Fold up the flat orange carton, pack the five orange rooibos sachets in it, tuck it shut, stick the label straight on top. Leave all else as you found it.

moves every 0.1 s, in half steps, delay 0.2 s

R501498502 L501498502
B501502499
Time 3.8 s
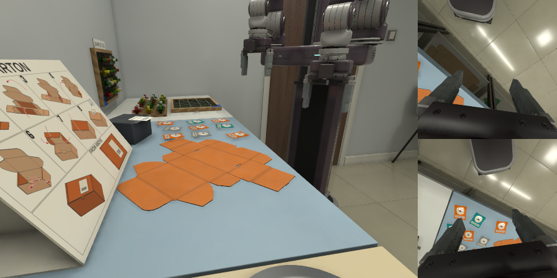C519 R545516479500600500575500433094e560396507 L584536410500600500574500433094e606417434

B503507495
B506514489
B509522483
B512529479
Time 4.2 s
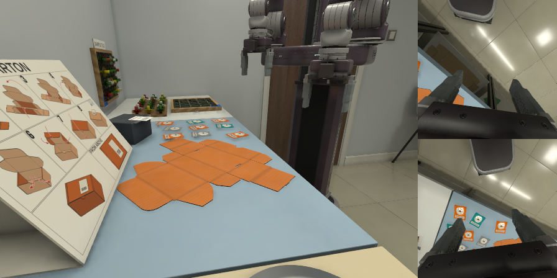C519 R546516478500600500574500432094e561396505 L583536408501600500573500432094e605417432

B515536474
B517541469
B520546465
B522552462
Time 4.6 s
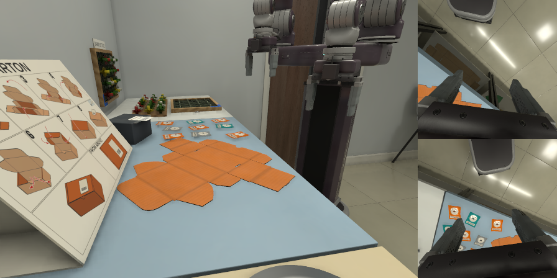C519 R549516470500600500569500428094e565396499 L582536398500600500569500427094e605417422

B524556459
B526559456
B528561454
B529564452
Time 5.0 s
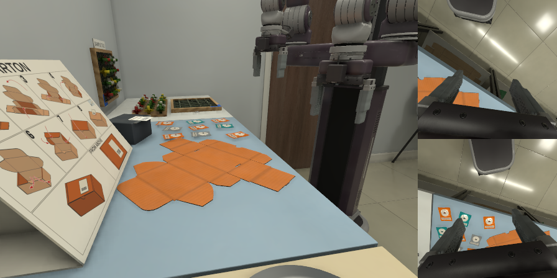C519 R553516454500600500559500419094e574396479 L576536378500600500558500419094e602417397

B529566451
B529565451
B529565450
B528563452
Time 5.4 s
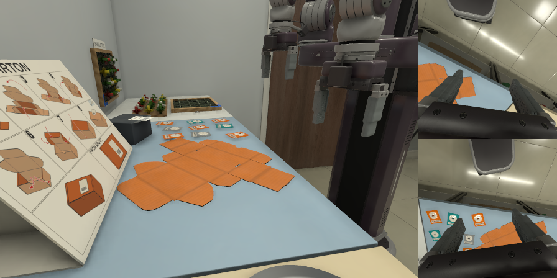C519 R556516436500600500546500411094e579396458 L567536358501600500546500411094e596417373

B527562454
B526559457
B525556458
B523551461
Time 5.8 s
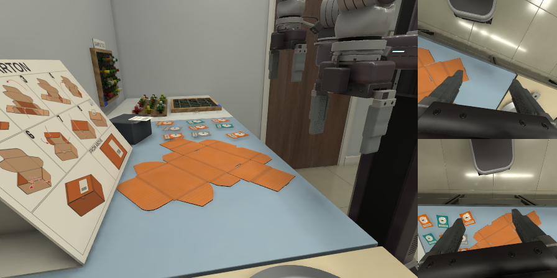C519 R555516419500600500533500406094e582396437 L556536340501600500533500406094e586417351

B520546466
B517541470
B514534474
B512528479
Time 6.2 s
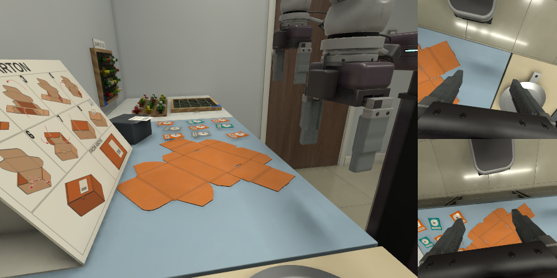C519 R553516406500600501523500403094e582396421 L545536327501600500523500403094e577417335

B509521484
B506514489
B502507495
hold
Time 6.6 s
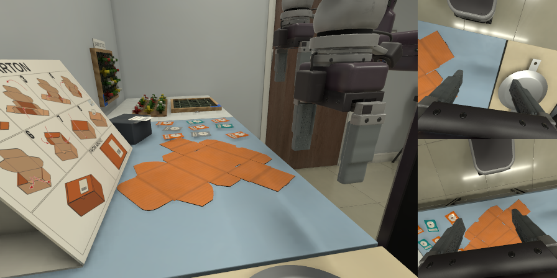C519 R552516400500600501518501402094e581396414 L539536322501600500517500402094e572417328

hold
hold
hold
hold
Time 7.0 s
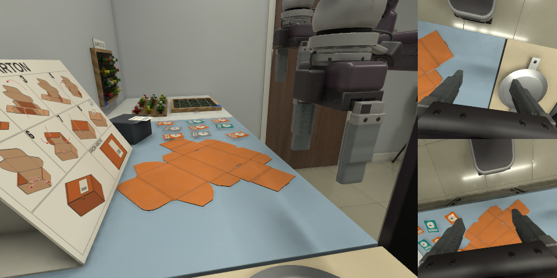C519 R552516400500600500518500402094e581396414 L540536322501600500517500401094e572417328

hold
hold
hold
R501506502e499508498 L501506502e500508500
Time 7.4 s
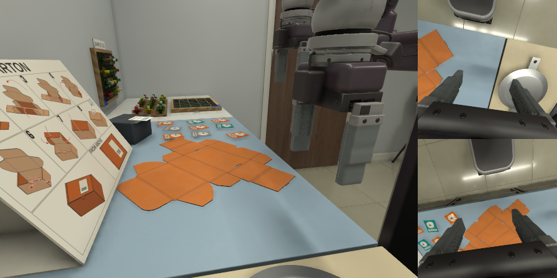C519 R552516400500600500518500402094e581396414 L540536322501600500517500402094e572417328

R501520502e499522498 L500520500e500522500
R503534501e500536500 L502534499e500536500
R503542501e500544500 L503540501e500542500
R503540501e501542502 L501538502e500542500
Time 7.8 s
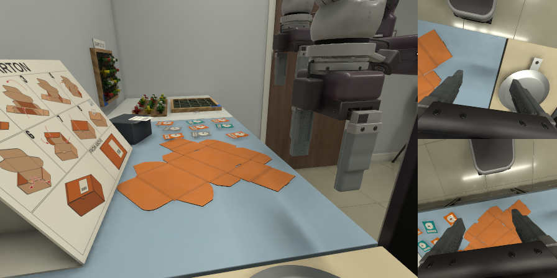C519 R552521400500600500518500402094e581401413 L540541322501600500517500402094e572422328

R500526500e501530502 L501528502e500530500
R500510500
hold
hold
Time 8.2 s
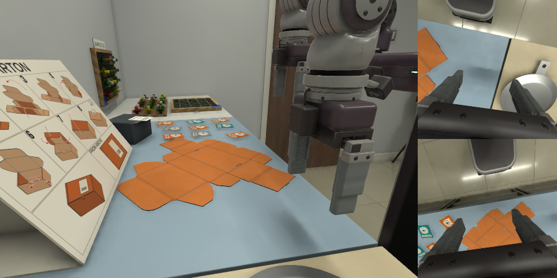C519 R552527400500600500518500402094e581407414 L540547322501600500517500402094e572428328

hold
R497502502498498501460 L497500507501498502460
R461518507497486509460 L472504537512486506460
R421536513495472518460 L444508570522472511460
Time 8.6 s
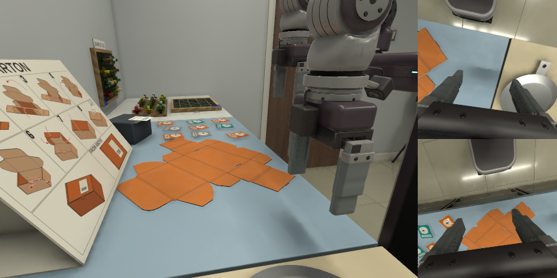C519 R552527400500600500518500402079e581407414 L539547323500600501518501402073e572428328

R404546516496466522460 L428510586526466513460
R402548517495466525460 L425510588526466516467
R404546516498466528460 L428508586527468518500
R404544516502466530500 L429506588529466517500
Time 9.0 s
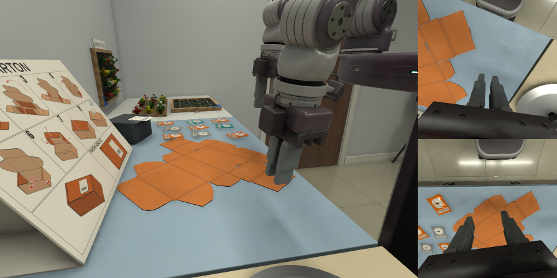C519 R532536403486599495540501408054e569416415 L525549339490598516539519410000e567433333

R404544516504468531470e442556508 L427506587529466517500
R403544518506468530500e441556509 L427508585529466517500
R408546518508470529500 L434512577526470516500
R418548515508474526500 L445520568522474514500
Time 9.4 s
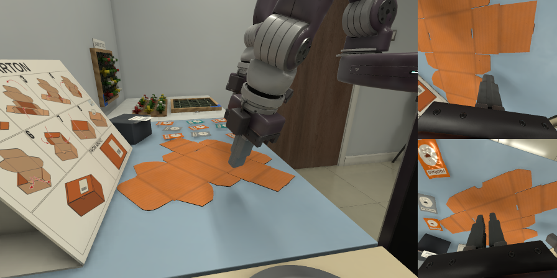C519 R512547406468594492560513421000e557427416 L510552357473592529557540428000e565441340

R448558509507484517500 L463536545515482511500
R476560504504492509500 L482548520509490506500
R494540502 L495534506
hold
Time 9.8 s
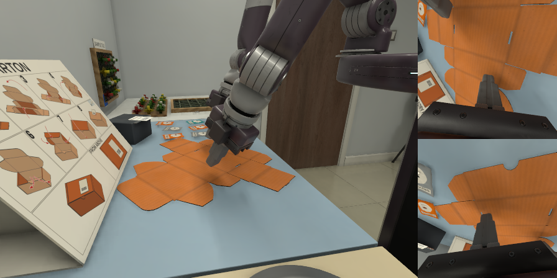C519 R499559408458590491567524430000e548441417 L501560367463586535563550441000e563453344

hold
hold
hold
hold
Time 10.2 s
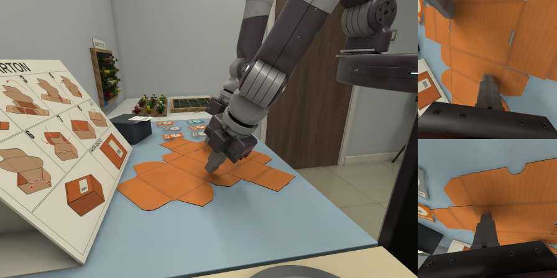C519 R499561408457590491567525431000e548443417 L501561368463586535563551442000e563455344

hold
R502496499
hold
hold
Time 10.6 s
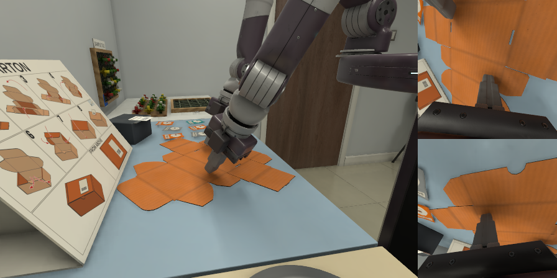C519 R499561408457590491567525431000e548443417 L501562368463586535563551442000e563455344

hold
R504506502 L503508493
R507512503 L505516489
R504512502 L506516491
R503508501 L502510496
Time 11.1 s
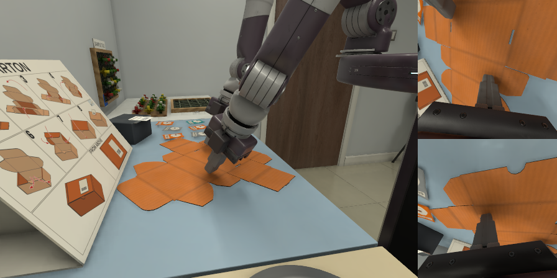C519 R500562409457590491567525431000e547444417 L501563367463586535563551442000e563457343

R503508501 L502510499
R502508499 L502512499
R500506500
R500506500500500500500
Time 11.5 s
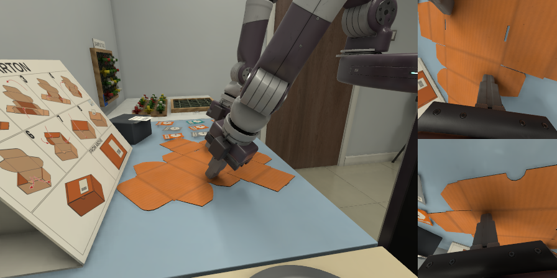C519 R500564409457590491567525431000e547446417 L501565366462586535563552442000e563459343

hold
hold
R512506492499502498500 L510510493499502498500
R521508485496504498500 L517510486499504498500
R532508480494506499500 L524510478499508498500
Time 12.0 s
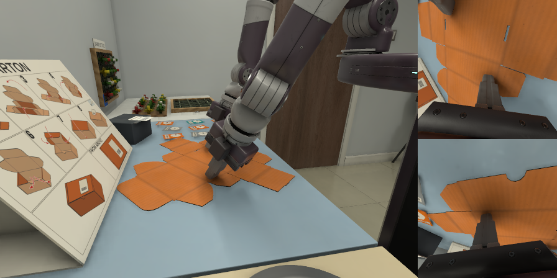C519 R500564408457590491567525430000e547446417 L502565366462585536562552441000e563459342

R538508478493508497500 L526512477499510498500
R543510478492508496500 L525512476499510498500
R542510476492510496500 L525512476498512497500
R545510476491512494500 L525512476498514497500
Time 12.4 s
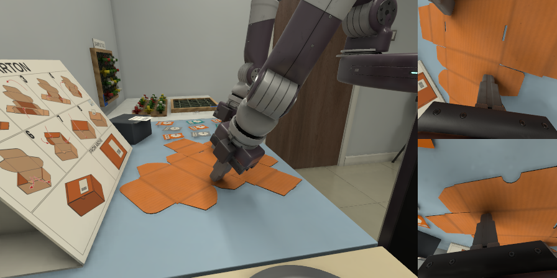C519 R506564404456589489563522425000e549444414 L505564362464585539558553438000e565458339

R548510474488514494500 L525512476498516497500
R548510474488514494500 L523512477496518498500
R548512474488514494500 L521514478496518498500
R546512475487516492500 L521514481498518497500
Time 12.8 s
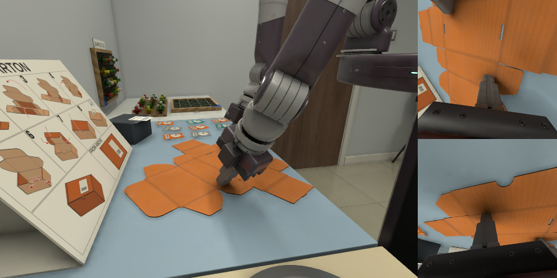C519 R515564399457589486555514418000e551443410 L509564357469585543550553431000e565457334

R548512474487516492500 L521512481498520497500
R549512476489516491500 L519514485496520498500
R546512475488516489500 L517512486496520498500
R545512476488516489500 L515512487498520497500
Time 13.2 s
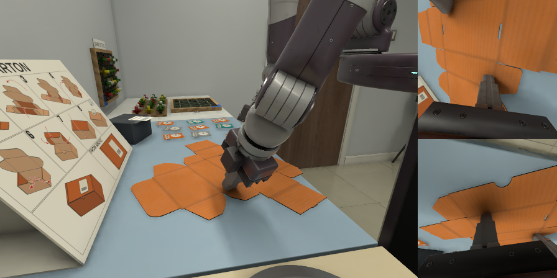C519 R523564394458589483545505411000e554443405 L511565353475585546539552424000e564458331

R540512477486516490500 L514512488499520498500
R540510480489516491500 L513512491499520498500
R538510481489516491500 L511512495499518498500
R536510482489516491500 L509512496499518498500
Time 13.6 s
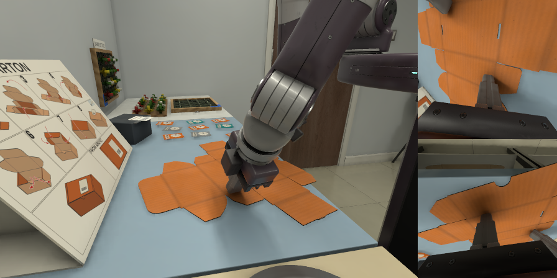C519 R529564390459589480535496407000e556443402 L513565351482585549529552420000e563459328

R532510483490514490500 L509510499497516499500
R529510485490512490500 L509512499497514499500
R525510487492510491500 L507512500499514498500
R519510492495506493500
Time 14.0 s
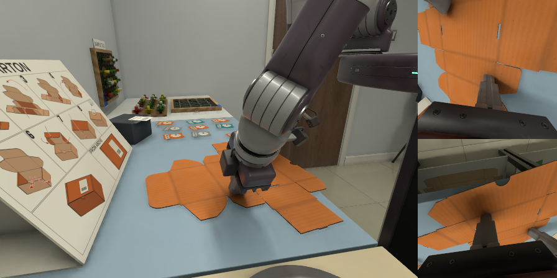C519 R536564386461589478523486404000e559443398 L514565350489585551517552416000e562460327

L506510501499502498500
L506510501
hold
R509510499
R515510494
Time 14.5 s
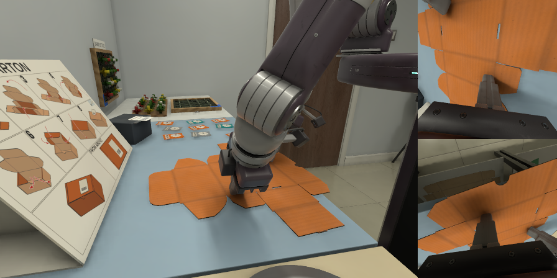C519 R537564385461589477520484403000e559443397 L514565350491585551514552416000e561461327

R524510488498498497500
R526510485
R524508486497498495500
R516494491
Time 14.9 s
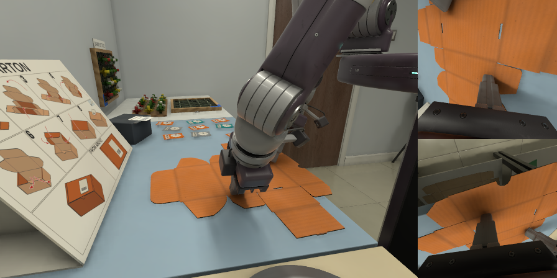C519 R540564383461589476520483404000e561443395 L514565350491586551513552416000e561461327

R516482499
R538480505498500497500
R567486512497500495500
R578494514495498496500
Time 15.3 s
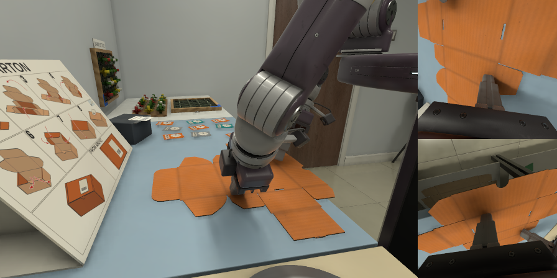C519 R545561383464590475520481404000e564440394 L514565350492585551513552416000e562461327

R575498514495498496500
R560510512
R543520509496500498500
R525516505
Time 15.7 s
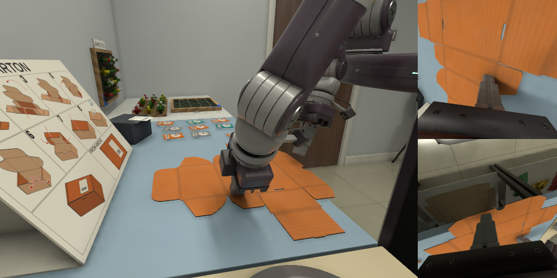C519 R560561385466590472521478405000e568441391 L514565350491585551514552416000e561461327

hold
hold
hold
L504512502
R499502498
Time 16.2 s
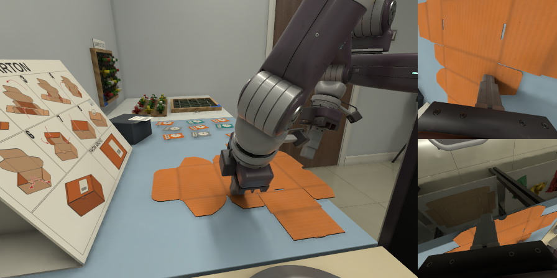C519 R563563386467590471520477405000e569444389 L514565350491585551514552416000e561461327

R495512496
R490524492501498502500 L504514502
R487528492
R486528490
R486528490
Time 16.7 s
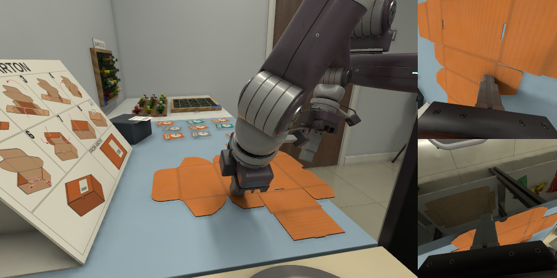C519 R562566384466590471521477405000e567449388 L514565350491585551514552416000e561461327

R486520490
R487476495
R482430495501500502500
R476412497503500501500
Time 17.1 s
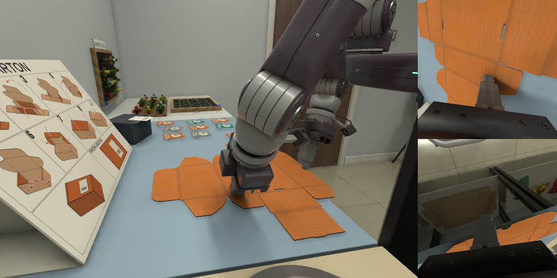C519 R559571383467590471521478405000e566450388 L514565350491585551514552416000e561461327

R469412494504500499500
R458416492507500495500
R450420491510502493500
R443424491512502492500
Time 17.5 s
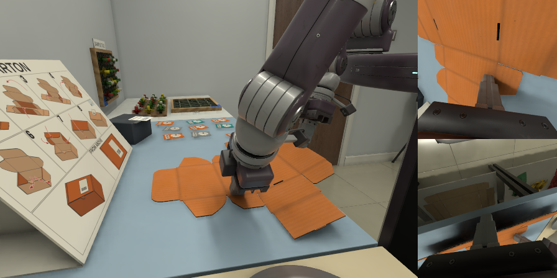C519 R554553382467591473521480404000e571429396 L514565350491585551514552416000e561461327

R442432489510500493500
R462458495
R484484499502500499500
hold
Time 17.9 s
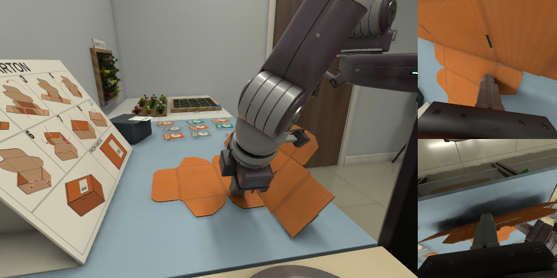C519 R542538380471594480520485403000e575417402 L514565350491585551514552416000e561461327

hold
hold
hold
R500472500
R500446500 L502508503
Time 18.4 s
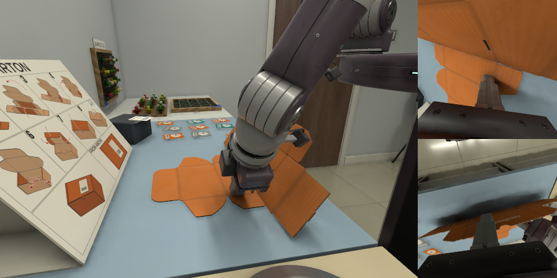C519 R541537380472594480520486403000e575416402 L514565350491585551514552416000e561461327

R500458500 L498484504497498499500
R500490500497500502500 L487458502495498503500
R494528502486502522500e475528485 L456456486491496508500
R487556506474502543500e447570469 L427472472486496512500e496492501
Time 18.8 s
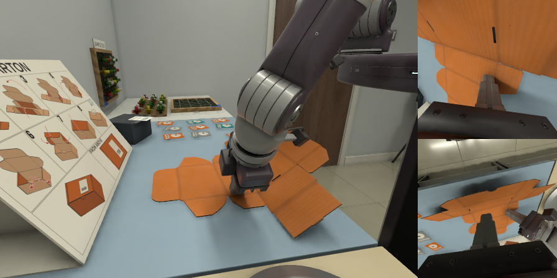C519 R541530380471594480520486403000e579411406 L514564350491586551515551416000e562460327

R485566510467500554500 L406488463481494515500
R487568509467500554500 L393496458480494516500
R496568508479502536500 L388496454479494519500
R503570505 L397496457481494518500
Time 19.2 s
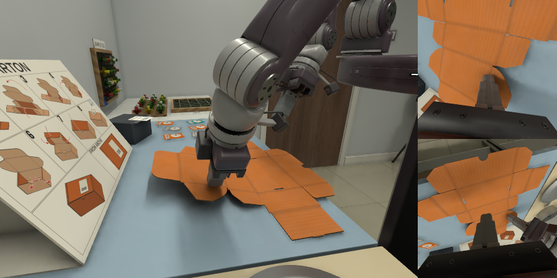C519 R538542381446576464526474407000e566433399 L497557343481590540513543411000e558461328

R504572502 L436494474486496512500
R504568502
R504548502 L498498501498498504500
R503526501
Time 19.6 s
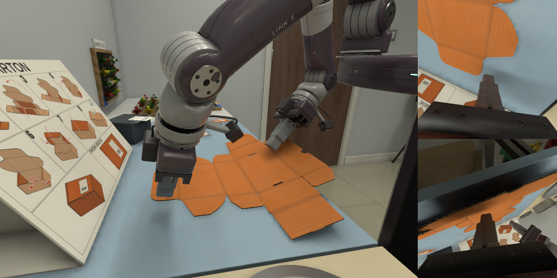C519 R538557381438567460528471408000e560453395 L479557336472591530512534407000e555469328

R501516502
R501514502 L502498499
hold
R504512502
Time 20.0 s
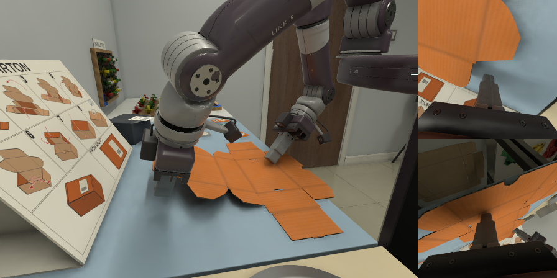C519 R538562381437566460528471408000e560458394 L479557336471591529513534407000e555469328

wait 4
L501498502
hold
hold
L504520509503500501500
L507540517506502501500
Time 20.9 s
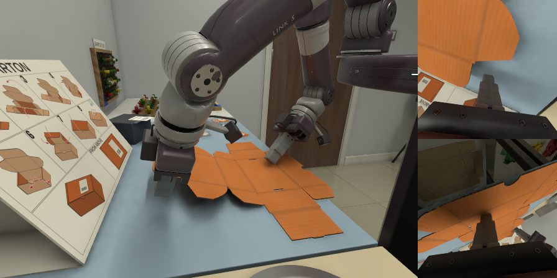C519 R538562381437566459528471409000e560458394 L479557336471591529513534407000e555469328

L506534530508502502500
L505510538511502502500
L511466534519502504500
L520424525527504503500
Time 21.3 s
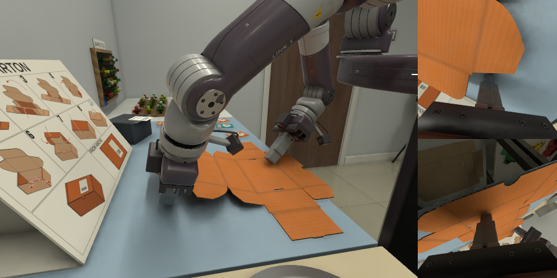C519 R538562381437566459528471409000e560458394 L480563341470589534511538408000e555474329

R505512504 L531404520531506503500
L543408519532506497500
L553414520527506493500
L561420521522508490500
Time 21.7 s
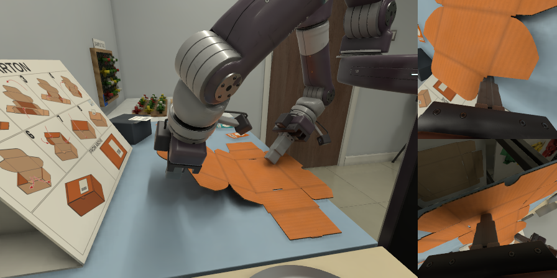C519 R538562381437566459528471409000e560458394 L485548346469581551508555417000e559460326

L572428520516508489500
L579436519509506489500
L584444520506506488500
L591454522504506488500
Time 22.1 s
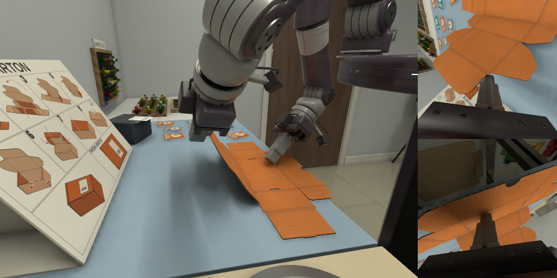C519 R538562381437566459528471409000e560458394 L499532350476574563509566425000e566444325

L596466523503506486500
L601478523501506487500
L600492521500506490500
L600504521497504492500
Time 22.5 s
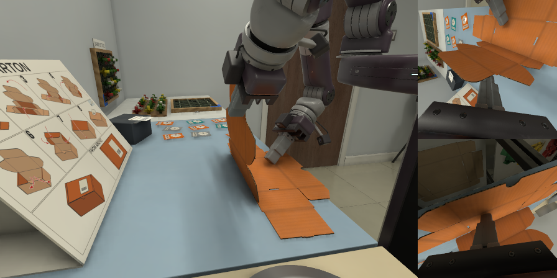C519 R538562381437566459528471409000e560458394 L518523354484574565512567427000e577430327

L599518519495504493500
L596530519492502496500
L590542518489502495500
L582546513488502496500
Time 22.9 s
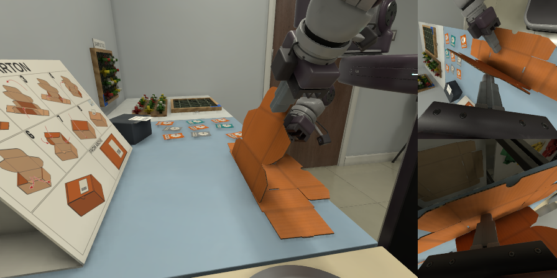C519 R538562381437566459528471409000e560458394 L539526358488576563513564425000e586424329

L550530509
L519512504496500498500
hold
hold
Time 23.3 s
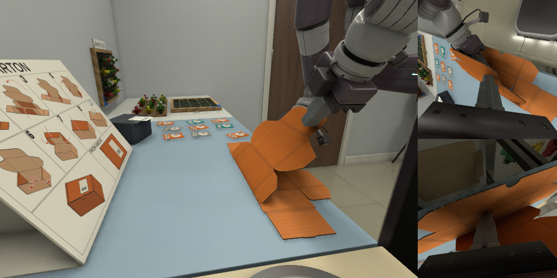C519 R538562381436565459529471409000e560459394 L552533361488580558513559421000e589424332

L458474492507502500500
R501512502503498493500 L411448484514502500500
R501512502 L383446479513500501500
L378462478507498503500
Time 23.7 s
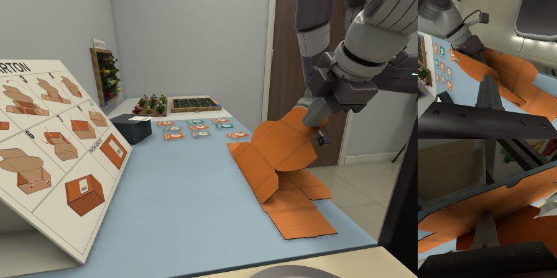C519 R538562381436565459529471409000e559459394 L546529360489579561513562423000e586424330

L378484475497498507500
L377502471488496511500
L389518463485494510500
L405524454484494509500
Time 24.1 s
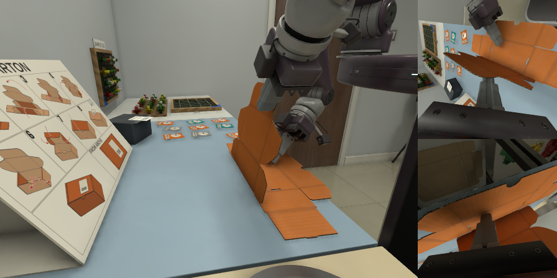C519 R538562381437566459529471409000e559458395 L521523354487577562512564424000e575431327

L441512451486496507500
R504510502 L479498452488496504500
R512492506504500495500 L518496466491498497500
R524478510508500490500 L547502484493500493500
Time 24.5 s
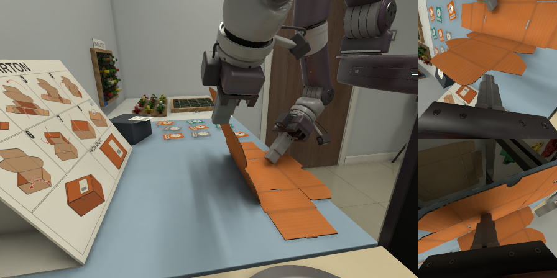C519 R538562381437566459529470409000e559458395 L504527344482582554511556418000e569437324

R548484520512500479500 L574512502495502489500
R580504532516498467500 L591522519495504486500
R599520538520498459500 L578544539495504489500
R598524539523498460500 L553566551495502493500
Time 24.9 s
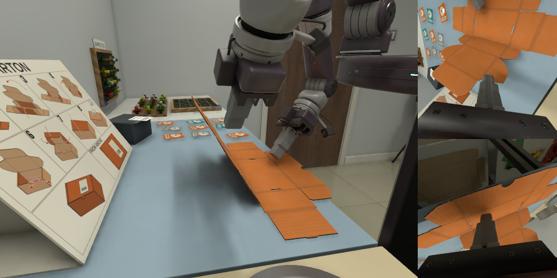C519 R546560384445575463526474407000e562450394 L516529342487586550514552415000e574432325

R561516525515500473500 L539582560495500496500
R522506511506500488500 L534592564496500498500
L523600547
L514598524
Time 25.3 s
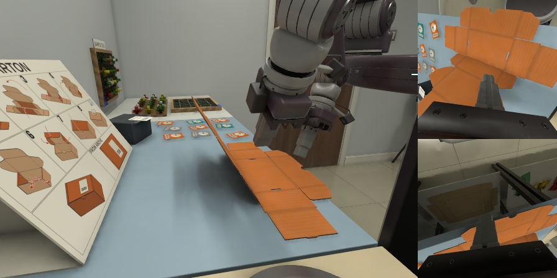C519 R562564390465590473521479404000e564447392 L527544353492588547515548413000e572439332

L507562510
hold
hold
L503498501498500501500
